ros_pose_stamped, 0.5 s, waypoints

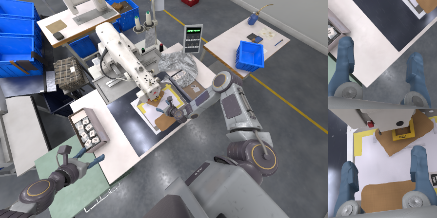R 434 -206 970, 83 8 -56, 8 -100 -2, 72. L 379 206 1152, 33 -46 -82, -83 -56 -2, 72. Base. Camera 204 -35 1646, 28 -23 -93, -62 -78 0
right_pose: {position: {x: 0.4339, y: -0.2059, z: 0.9696}, orientation: {x: -0.882, y: -0.030, z: -0.470, w: 0.028}}
right_gripper: {position: 0.0720}
left_pose: {position: {x: 0.3794, y: 0.2064, z: 1.1519}, orientation: {x: 0.841, y: -0.452, z: 0.268, w: 0.133}}
left_gripper: {position: 0.0720}
base: {forward: 0.0000, left: 0.0000, turn_left: 0.000}

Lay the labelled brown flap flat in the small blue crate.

right_pose: {position: {x: 0.4363, y: -0.1899, z: 0.9456}, orientation: {x: -0.858, y: 0.003, z: -0.513, w: -0.002}}
left_pose: {position: {x: 0.3794, y: 0.2065, z: 1.1520}, orientation: {x: 0.840, y: -0.452, z: 0.268, w: 0.133}}
base: {forward: 0.0001, left: -0.0004, turn_left: 0.000}
